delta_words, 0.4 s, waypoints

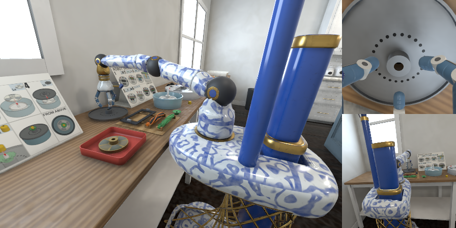R -372 298 883, 1 100 -1, -40 0 -92, 62, tips 0 -39 146, 34 19 146, -34 20 146. Base. Camera 360, 1 36 93, 100 -4 0

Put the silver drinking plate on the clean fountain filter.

R down 33 near 1 close 14t500508500i493496500m506496500 B500500500
